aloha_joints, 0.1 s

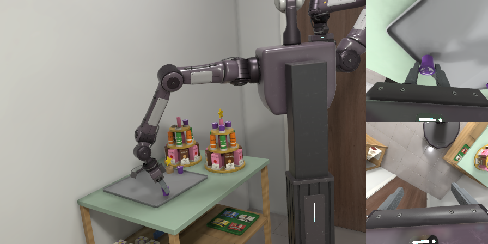R joints -5 144 36 116 -78 58 144, 375 -236 522, 0 0 -100, 0 100 0, 110. L joints 69 108 -140 76 -27 43 -12, 54 594 45, 9 -40 -91, 98 22 0, 34. Torso joints 837. Base. Camera -1534 467 730, 97 1 -23, -1 -99 -10
[1.213, 1.880, -2.436, 1.322, -0.473, 0.748, -0.210, 0.31, -0.090, 2.518, 0.632, 2.024, -1.362, 1.008, 2.512, 1.00, 0.837, 0.000, 0.000, 0.000]

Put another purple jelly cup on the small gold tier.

[1.134, 1.927, -2.311, 1.367, -0.544, 0.742, -0.247, 0.28, -0.089, 2.517, 0.631, 2.024, -1.363, 1.008, 2.510, 1.00, 0.837, 0.000, 0.000, 0.001]
